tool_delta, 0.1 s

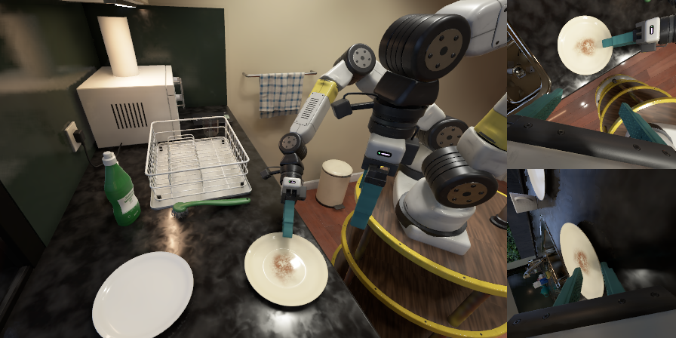R 105 492 435, -11 57 -81, 7 82 57, 36. L 218 290 343, 0 100 0, 46 0 89, 110. Camera 523, 2 55 84, 100 -3 0

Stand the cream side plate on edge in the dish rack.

R500499500500500500464 L500500500500500500500
